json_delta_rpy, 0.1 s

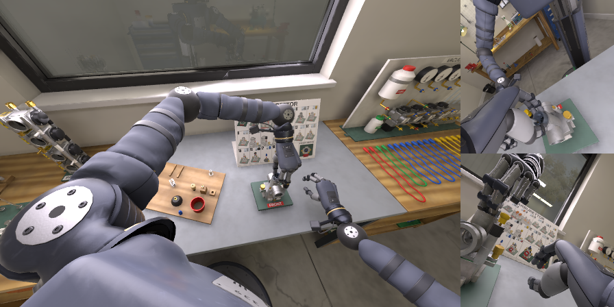R 566 -48 73, 50 51 -70, 63 34 70, 23, tips 15 28 124, 24 66 125, 6 66 126, -10 40 66, -21 39 60. L 485 65 148, 0 0 -100, 70 71 0, 22, tips 16 -27 125, 25 -63 126, 7 -65 125, -10 -43 56, -22 -42 51. Base. Head 32 48. Camera 116 42 632, 56 36 -74, 54 -84 0

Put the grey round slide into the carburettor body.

{"left": {"position": {"x": 0.0, "y": -0.1, "z": -0.4}, "grip": 0.08, "thumb": {"thumb_x": 0.0, "thumb_y": 7.5, "thumb_z": 2.0}, "index": {"index_x": 0.8, "index_y": -4.0, "index_z": 1.7}, "middle": {"middle_x": 0.1, "middle_y": -2.7, "middle_z": 1.1}}}
